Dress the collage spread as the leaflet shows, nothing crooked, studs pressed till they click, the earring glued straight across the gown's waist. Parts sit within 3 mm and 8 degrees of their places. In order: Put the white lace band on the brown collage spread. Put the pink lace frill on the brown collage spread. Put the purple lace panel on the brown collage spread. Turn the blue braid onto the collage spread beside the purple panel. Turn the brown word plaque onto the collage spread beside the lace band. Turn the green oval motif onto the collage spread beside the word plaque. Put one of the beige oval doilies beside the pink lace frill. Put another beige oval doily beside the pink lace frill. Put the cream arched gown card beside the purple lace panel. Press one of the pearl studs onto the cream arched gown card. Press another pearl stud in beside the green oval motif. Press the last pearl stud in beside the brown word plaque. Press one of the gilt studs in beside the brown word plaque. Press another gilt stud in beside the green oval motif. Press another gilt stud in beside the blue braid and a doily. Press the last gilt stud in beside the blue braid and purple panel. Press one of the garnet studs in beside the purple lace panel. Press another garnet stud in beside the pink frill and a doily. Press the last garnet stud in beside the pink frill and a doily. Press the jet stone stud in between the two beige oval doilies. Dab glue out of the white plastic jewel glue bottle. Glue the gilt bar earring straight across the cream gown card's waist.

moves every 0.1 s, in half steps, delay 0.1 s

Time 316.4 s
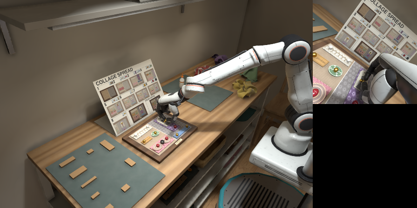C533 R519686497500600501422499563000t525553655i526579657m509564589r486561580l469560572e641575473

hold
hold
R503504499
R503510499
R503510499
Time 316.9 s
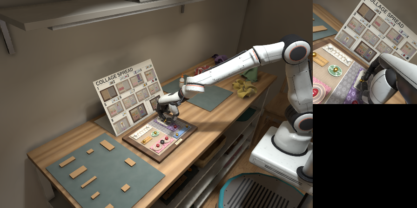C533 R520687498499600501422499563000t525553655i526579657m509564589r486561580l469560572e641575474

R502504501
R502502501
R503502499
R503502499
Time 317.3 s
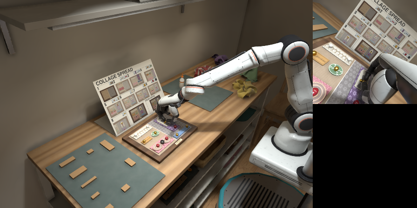C533 R519689498500600501422499563000t525553655i526579657m509564589r486561580l469560572e640576474

hold
hold
hold
hold
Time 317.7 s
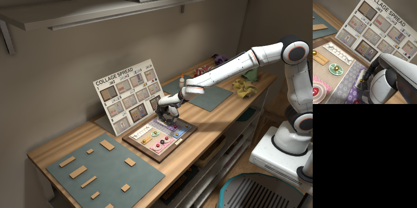C533 R519689498499600501422499563000t525553655i526579657m509564589r486561580l469560572e640576474

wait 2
Rt500503499i500497499
R504498501t499500500i500499500
Rt500499500i500501500
R502498501t500498500i500502500
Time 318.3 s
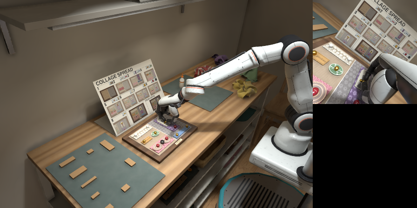C533 R520689498499600501422499563000t524553655i526579657m509564589r486561580l469560572e640576474

Rt501497500i500503500
Rt500496500i499505500m500500501r500500501l500500501
Ri499506500
Ri499506500
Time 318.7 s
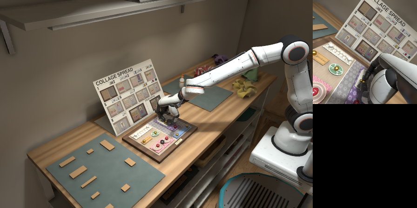C533 R520689498499600501422499563003t525549655i526582656m509564590r486561580l468560572e640576474

Ri499505501
hold
Ri499504501
hold
Ri499503501
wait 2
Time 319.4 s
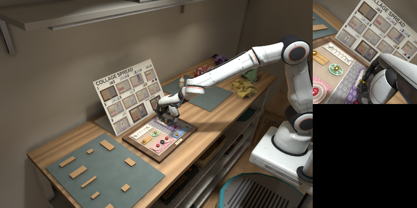C533 R520688498499600501422499563006t524548655i525587656m509564590r486561581l468560573e640576474

R503482502t500494500i498509501m500498507r500499502l500499502
R503462502t500488501i498516500m500499508r500495506l502496505
R508438503t499483503i498516502m500500508r500496506l502495506
R515424506t496483512i497514512m499500508r500496506l501498507
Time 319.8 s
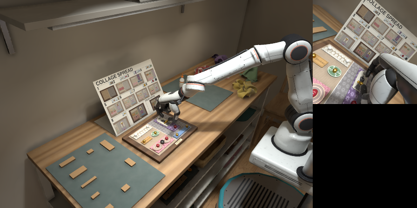C533 R520683498499600501422499563019t524540655i523598657m509563597r486558585l469557576e642575474

R521416512t497485518i498508518m499499507r500502506l501500505
R526416515t499490516r500501505l500501504
R529424515t500494509i500501507r500501505
R527436513498500499500i500502502m500500501l500500502
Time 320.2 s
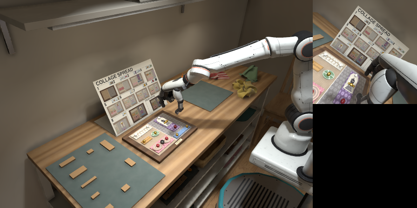C533 R524668500499600501422499563042t521522672i521610674m508562604r486558591l470556582e651571473

R522452510
R514466507
R508482503
hold
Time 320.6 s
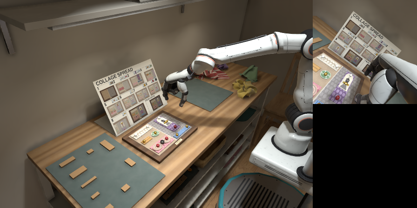C533 R528657502499600500422499563045t521520676i521612676m508562605r486557594l469556584e658570473

hold
hold
hold
R503498502
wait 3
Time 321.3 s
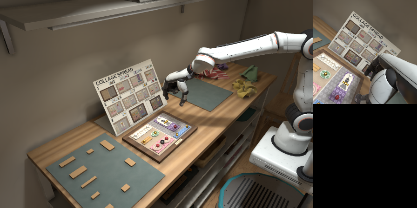C533 R528657502500600500422500563045t521520675i521612676m508562605r486557594l469556584e658570473

hold
hold
hold
hold
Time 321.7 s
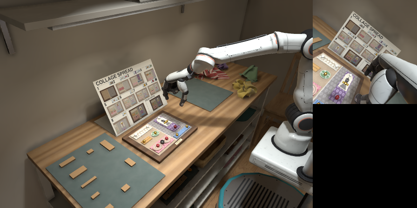C533 R528657502499600500422500563045t521520675i521612676m508562605r486557594l469556584e658570473

hold
hold
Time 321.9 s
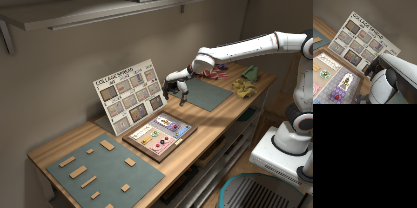C533 R528657502499600500422500563045t521520675i521612676m508562605r486557594l469556584e658570473

hold
hold
hold
hold
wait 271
done
